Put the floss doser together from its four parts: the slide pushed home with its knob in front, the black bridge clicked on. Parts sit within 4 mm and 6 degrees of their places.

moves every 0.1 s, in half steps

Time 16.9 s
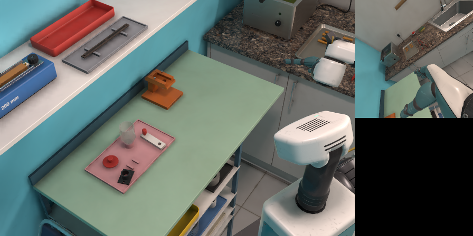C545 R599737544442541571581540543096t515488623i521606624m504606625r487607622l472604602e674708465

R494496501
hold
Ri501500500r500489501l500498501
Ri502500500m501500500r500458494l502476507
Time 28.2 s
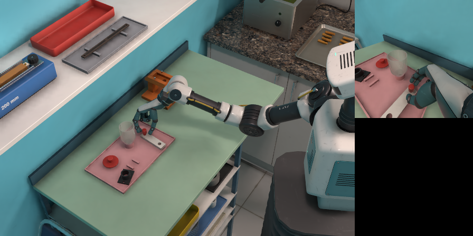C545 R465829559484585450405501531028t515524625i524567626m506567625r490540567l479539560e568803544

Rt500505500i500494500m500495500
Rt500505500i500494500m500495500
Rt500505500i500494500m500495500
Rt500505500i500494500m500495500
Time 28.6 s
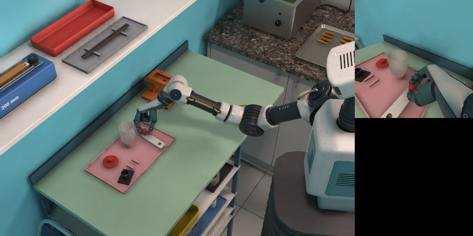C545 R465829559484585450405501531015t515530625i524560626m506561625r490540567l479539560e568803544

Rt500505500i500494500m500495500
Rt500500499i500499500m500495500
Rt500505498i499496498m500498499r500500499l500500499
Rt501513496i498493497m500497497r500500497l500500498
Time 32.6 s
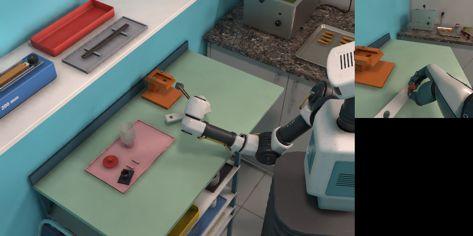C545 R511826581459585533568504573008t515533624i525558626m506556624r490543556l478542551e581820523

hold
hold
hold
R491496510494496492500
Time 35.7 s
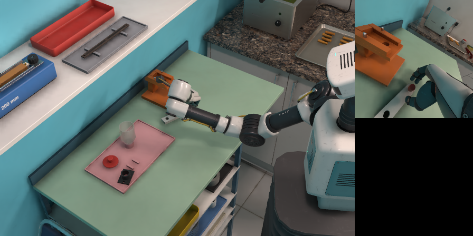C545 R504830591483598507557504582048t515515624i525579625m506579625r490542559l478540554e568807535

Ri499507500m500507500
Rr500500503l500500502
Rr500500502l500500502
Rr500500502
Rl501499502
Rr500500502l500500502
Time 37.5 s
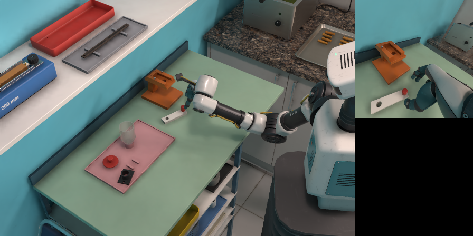C545 R508821592462592505515501599055t515511624i524582625m506582625r490541566l478539560e589815544

R512488501502470514500
R512488503502472514500
R512488503502472514500
R513488505501470513500
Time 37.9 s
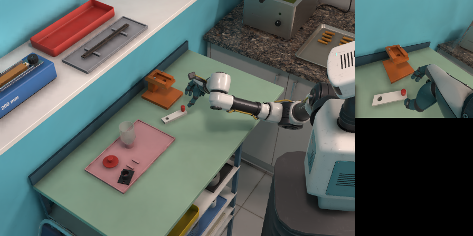C545 R510819593453588498496500600055t515511624i524582625m506582625r490541566l478539560e606812557

R513488505499472512500
R509490500499484507500
R504494498500494504500
hold
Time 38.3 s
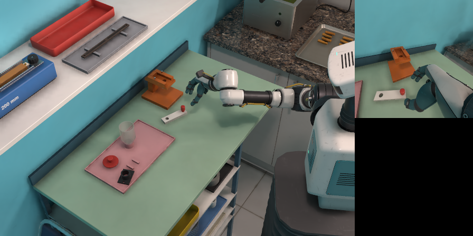C545 R512817593449585491482500598055t515511624i524582625m506582625r490541566l478539560e619801569

hold
hold
R499498498
R495506498t500505500i500495500m500496500
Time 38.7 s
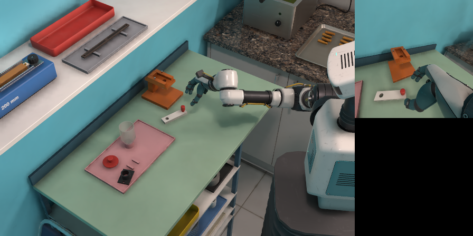C545 R512818593449585491482500598055t515512624i524582625m506582625r490541566l478539560e619801569

R485520496
R477530493t500505500i500495500m500496500
R474534492499500498500t500504500i500495500m500496500
R477532493t499504500i500495500m500496500
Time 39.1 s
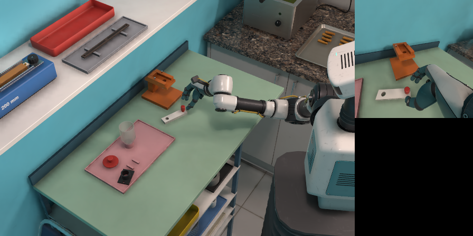C545 R507825592449586490482501598043t516518624i524575625m506576625r490541566l478539560e613809561

R482528493t499504500i500495500m500496500
R487522495t500504500i500495500m500496500
R489516496t500504500i500495500m500496500
R494508496t500504500i500495500m500496501
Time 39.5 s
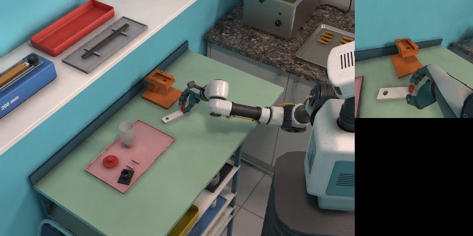C545 R504830592449586490482500598032t515522624i524568626m506571625r490541566l478539560e609814555

R498502496t500504500i500495500m501496501
Rt500505500i500494500m501495500
Rt500505500i500494500m500494500
Rt500505500i500494500m500494500
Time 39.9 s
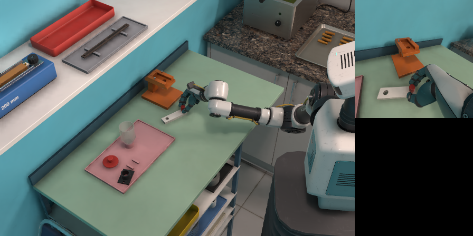C545 R504830592449586491482500598021t515527625i524562626m507566626r490541566l478539560e608814554

Rt500505500i500494500m500494500
Rt500505500i500494500m500494500
Rt500505500m500494500
Rt500500499i499499499m500497499
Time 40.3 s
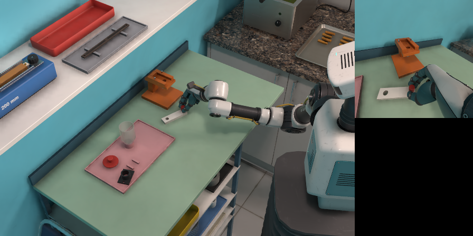C545 R504830592449586491482500598012t515531625i525557626m507559626r490541566l478539560e608814554

Rt500508498i499495498m500497498r500500499l500500499
R499498498t501515495i498492497m499495497r500500497l501500497
Rt502520494i498490497m499493497
Rm499493497r500500497l501501497
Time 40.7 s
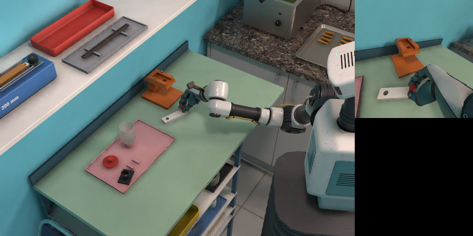C545 R504830592449586491482500598010t515532624i524556626m506558625r490540564l479539557e608814554

Rm500492496r500500497l501501497
Rr500500497
Rr500500497l500500498
R501492497
R501482497r500501497l500500498
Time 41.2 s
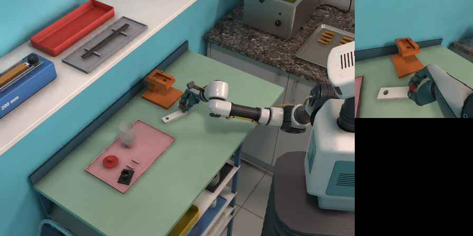C545 R504830592449586491482500598010t515532624i524556626m506558625r490540560l479540554e608814554

R501470497
R499458498
R499456498r499501498l500501499
R501462497
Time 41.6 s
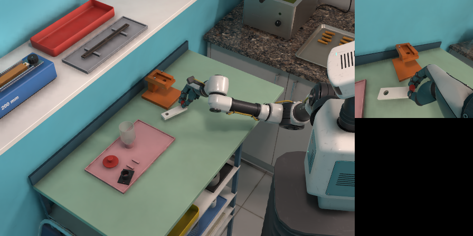C545 R504823592449586491482500598010t515532624i524556626m506558625r490542557l479540552e607812557

R501478497
Rr500501499l500501499
hold
hold
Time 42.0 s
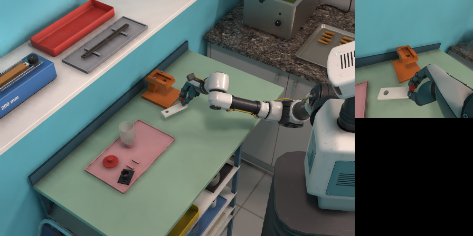C545 R504820592449586491482500598010t515532624i524556626m506558625r490543556l478542551e607811558

R500470496501518502500
R500444496499538503500
R499436494498550501500
R498442495500556500500
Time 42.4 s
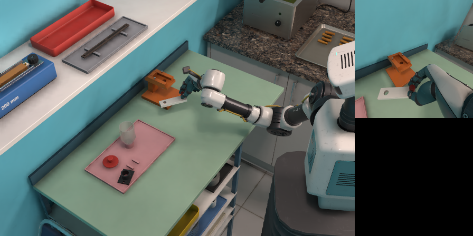C545 R504810592448585505511501599010t515532624i524556626m507558625r490543556l478542551e595813551

R497446497500558500500
R496450500500558500500
R492454508500556500500
R488456516500558500500
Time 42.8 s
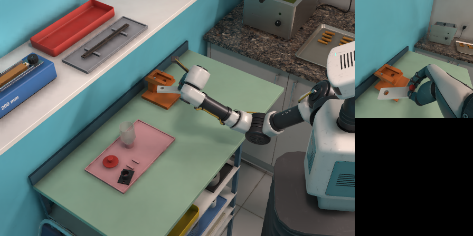C545 R502800594454585526551501586010t515532624i524556626m507558625r490543556l478542551e574810539

R484466529500558500500
R479476538500556500500
R477490543501550502500
R478498540501540502500
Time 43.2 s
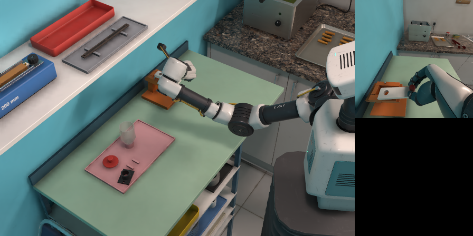C545 R498797604467585542580502559010t515532624i524556626m507558625r490543556l478542551e558796538

R487508530500522500500
R496512515
R501508506
hold
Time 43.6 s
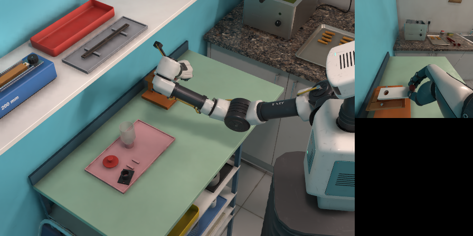C545 R497800608470585543584502554010t515532624i524556626m506558625r490543556l478542551e554791539

hold
hold
R500504496504500498500
R498510496507500497500
R499514498
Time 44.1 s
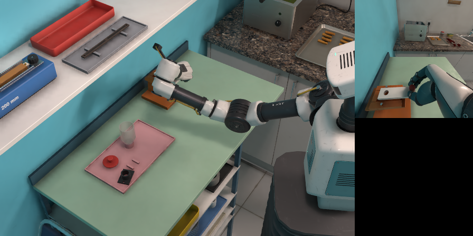C545 R496801608471584545584499554010t515532624i524556626m507558625r490543556l478542551e554792538

R502514499i498491496m499493497
R504512498
R501512497
R499508498
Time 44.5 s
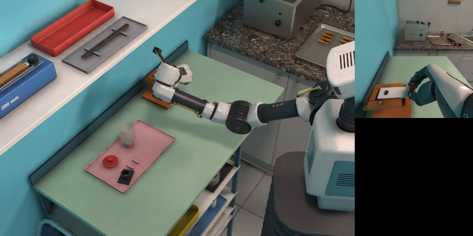C545 R496805608471584546584499555010t515532624i524556625m506558625r490543556l478542551e555793538

R498502501
R496498502
R495496502
R496496502
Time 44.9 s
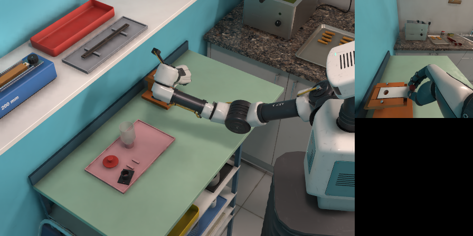C545 R495806609472584546584499554010t515532624i524556625m506558625r490543556l478542551e554792538

hold
hold
Rt502514496i498493498m500495498
Rt501505499i499498499m500498499
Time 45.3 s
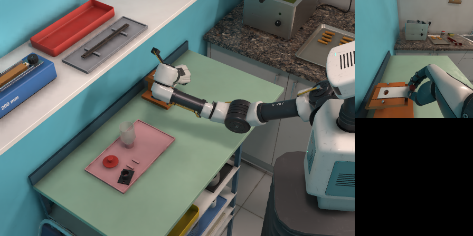C545 R495806609471584546584499555010t515532624i524556625m506558625r490543556l478542551e554792538

Rt500499500i500501500m500501500
Rt500497500i500503500m500503500
Rt500495500i500504500m500505500
Rt500484500i500518499m500517500r500500503l500499504
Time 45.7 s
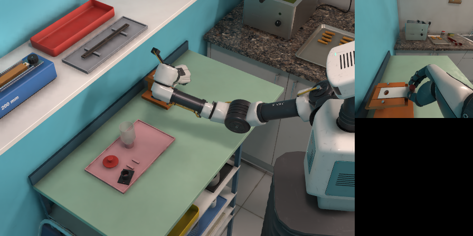C545 R495806609471584546584499555016t515529625i524559626m506562625r490543556l478542551e554792538

Rt500474500i500528500m500526500r500499504l500499503
Ri499526500m500523500r500498507l501498505
Rr500499504l500500503
Rt500496500r500501503l500500503
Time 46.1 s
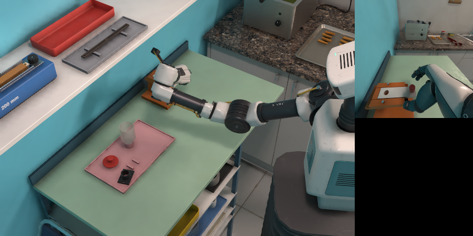C545 R495806609471584546584499555069t515504625i524588626m506588625r490541562l478540556e554792538

Rr500500502l500500502
Rr500500502
R502492495l500500501
R502480479r500499501l501500501
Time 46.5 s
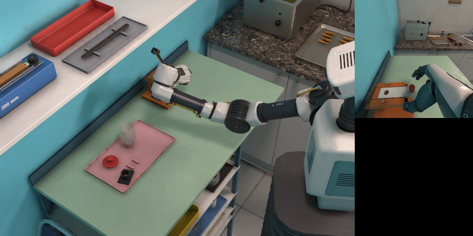C545 R495806609471584546584499555071t515503625i523590626m506589625r490541565l478540558e554792538

R501466458500498500500r500499501
R491466430500486500500r500499501
R479472409500470500500l500499501
R472482403500456500500
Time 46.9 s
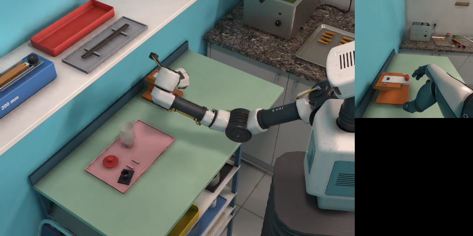C545 R491799592464584541574499567071t515503625i523590626m506589625r490540566l479539559e554796531

R466488404500446500500
R464496409500440500500
R463498416500440500500
R465500421500440500500
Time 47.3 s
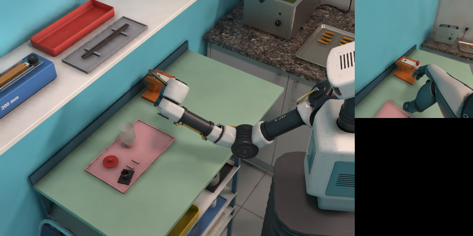C545 R482799573451584521538499593071t515503625i523590626m506589625r490540566l479539559e558804518

R466500423500440500500
R467498425499438498500
R466498428499438498500
R467500430500440500500
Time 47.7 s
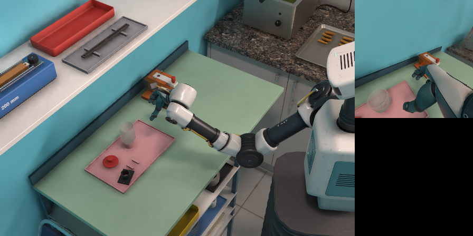C545 R475800558448585500498499600071t515503625i523590626m506589625r490540566l479539559e561808511

R466500428498438501500
R464498429498440501500
R462500425500440500500
R461504421500438500500
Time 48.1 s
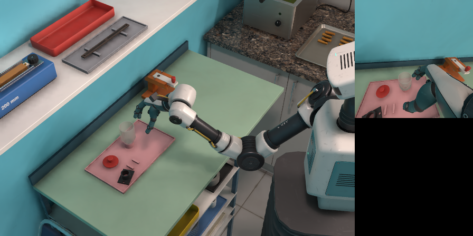C545 R466800541453585476454499589071t515503625i523590626m506589625r490540566l479539559e561808508

R460510419500440500500
R458520416500440500500
R458532416499444498500
R466546432499454498500
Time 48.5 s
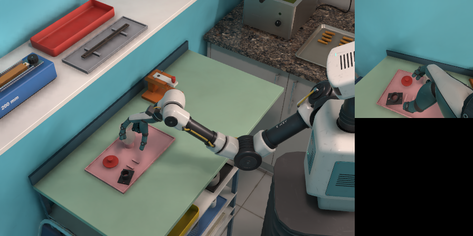C545 R456807521471586457417500556071t515503625i523590626m506589625r490540566l479539559e558805507

R475554448500464500500
R487552471500478500500
R496542486500490500500
R500524496
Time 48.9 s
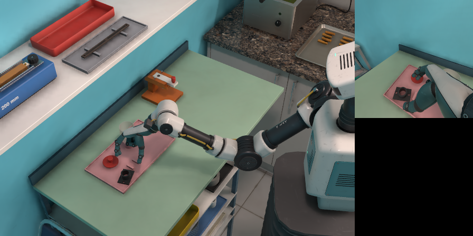C545 R454818515478586454410500543071t515503625i523590626m506589625r490540566l479539559e559806507

hold
hold
R498512490t500502500i500496500m500495500
R494528481498500501500
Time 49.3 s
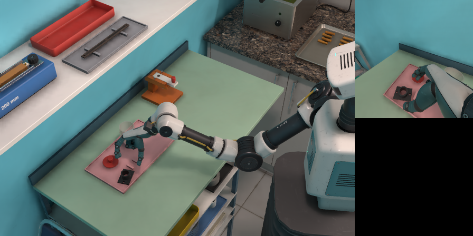C545 R453820514478586453410500544068t515504625i523587626m506587625r490540566l479539559e559806506

R492534477t500502500i500496500m500495500
R492534477t500503500i500496500m500495500
R493532479i500496500m500495500
R495526483i500496500m501495500
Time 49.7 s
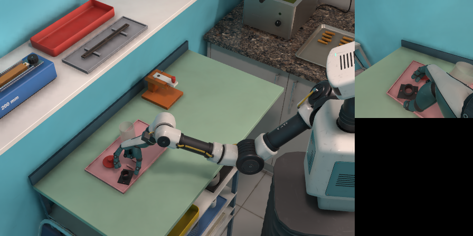C545 R451828510478585453410500543060t515507625i523583626m506581625r490540566l479539559e560807503

R496518486t500503500i500496500m501495500
R498512490i500496500m500495500
R499506494t500503500i500495500m500495500
Rt500503500i500495500m500495500
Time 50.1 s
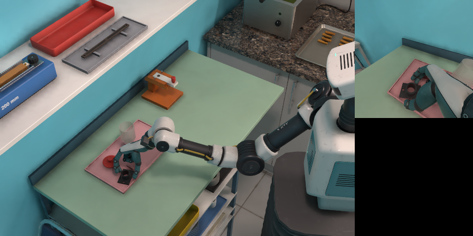C545 R450831509477585453410500544051t515510625i523577626m506574625r490540566l479539559e560807502

Rt500504500i500494500m500495500
Ri500494500m500495500
Rt500504500i500494500m500495500
Rt500505500i500494500m500495500
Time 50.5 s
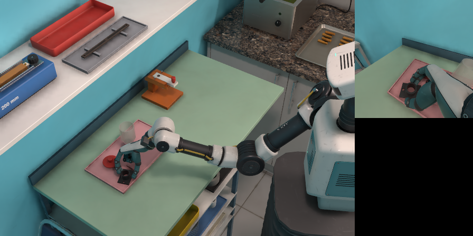C545 R450831509477585453410500544039t515514625i523570626m506568625r490540566l479539559e560807502

Rt500506500i500494500m500495500
Rt500506500i500494500m500495500
Rt500506500i500494500m500495500
Rt500503500m500499500
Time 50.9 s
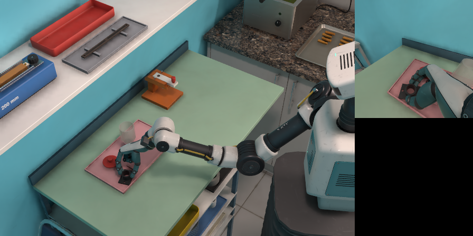C545 R450831509477585453410500544029t515519625i524564626m506563626r490540566l479539559e560807502

R503496497t501510498i500495498m500496498r500500499l500500499
Rt501518496i499492497m499493496r500500497l501500498
Rt502524494i498489496m499490496l501501497
R501494497m499490496r500500497
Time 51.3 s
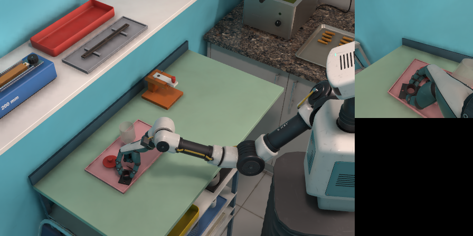C545 R450831508477585453410500544026t515522624i524564626m506563625r490540563l479539557e560807502

R501486497t502523494i498487496m500488496r500500497l501500497
R501476497r500500497l500500498
R502464499m500489496r500500497l500500498
R502456499r500501497l500500498
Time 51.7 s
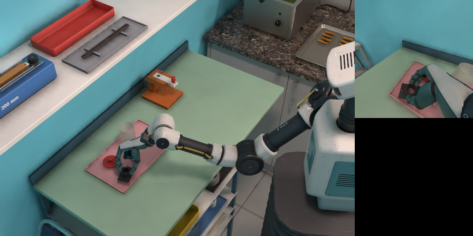C545 R450825509477585453410500544026t515521625i524563626m506562625r490540560l479540554e559806502

R501460497
R501470497r500501498l500501498
R501482497
hold
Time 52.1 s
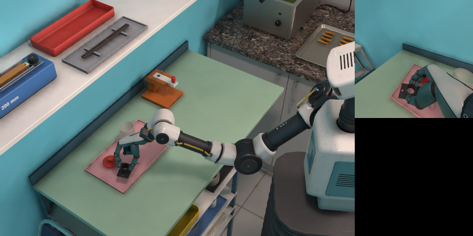C545 R450821508477585453410500544026t515521625i524563626m506562625r490541557l479541552e558804502

Rr499501499l500501499
R504498498
R504492498
R502464499r500501499
R503434501500502500500
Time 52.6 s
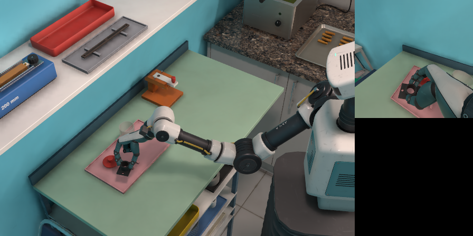C545 R450818509477585453410500544026t515521625i524563626m506562625r490542556l478541551e557804502

R507418521502506499500
R513416544502506499500
R519432568500506500500
R524454588502508499500
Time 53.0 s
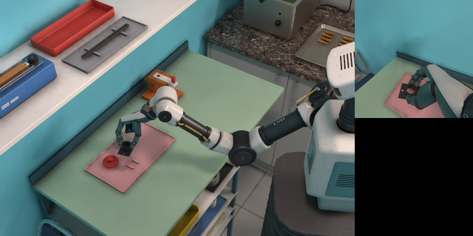C545 R453801520475586455412500548026t515521625i524563626m506562625r490542556l478541551e553800508

R525472596502508499500
R525482596500508500500
R528490597502508499500
R528494597502510499500
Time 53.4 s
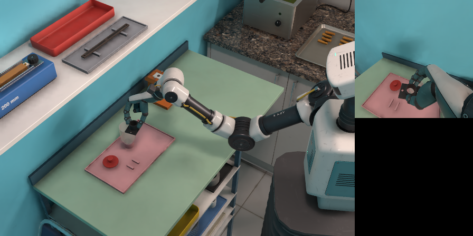C545 R459798543473586457416500554026t515521625i524563626m506562625r490542556l478541551e556800524

R527496595502510499500
R525494596502510499500
R526494598502510499500
R528496597502510499500
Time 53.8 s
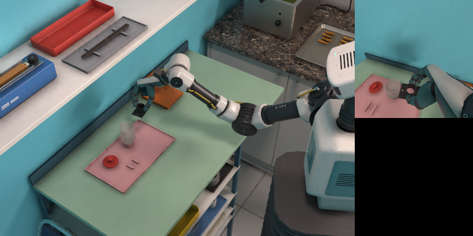C545 R463798562470587460420500559026t515521625i524563626m506562625r490542556l478541551e561799541

R528496597502510499500
R526494598502510499500
R527494600502510499500
R527494600502510499500
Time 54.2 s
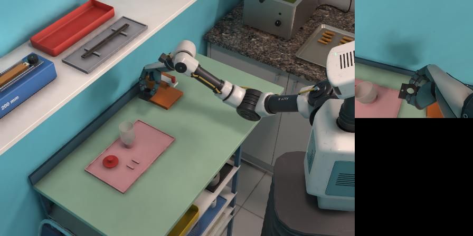C545 R470798587468587463425500566026t515521625i524563626m506562625r490542556l478541551e567794554

R526494598502508499500
R527496595502508499500
R526496593502508499500
R524500588502506499500
